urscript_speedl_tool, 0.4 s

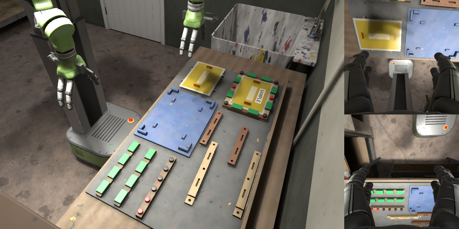R -331 594 679, 0 100 0, 43 0 90, 126, tips 18 -74 147, 18 74 147, -18 74 147, -18 -74 147. L 88 542 916, 0 100 0, -43 0 -90, 126, tips 18 74 147, 18 -74 147, -18 -74 147, -18 74 147. Base. Camera 813, 0 72 69, 100 0 0

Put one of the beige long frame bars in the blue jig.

speedl(in_tool([-0.003, 0.002, 0.001, 0.00, 0.00, 0.00]), a=5) # right
rq_move(0) # right
set_thumb([0.000, 0.000, 0.000]) # right
set_index([0.000, 0.000, 0.000]) # right
set_middle([0.000, 0.000, 0.000]) # right
set_ring([0.000, 0.000, 0.000]) # right
speedl(in_tool([0.001, -0.001, 0.001, 0.00, 0.00, 0.00]), a=5) # left
rq_move(0) # left
set_thumb([0.000, 0.000, 0.000]) # left
set_index([0.000, 0.000, 0.000]) # left
set_middle([0.000, 0.000, 0.000]) # left
set_ring([0.000, 0.000, 0.000]) # left
set_base([0.117, -0.035, -0.009])
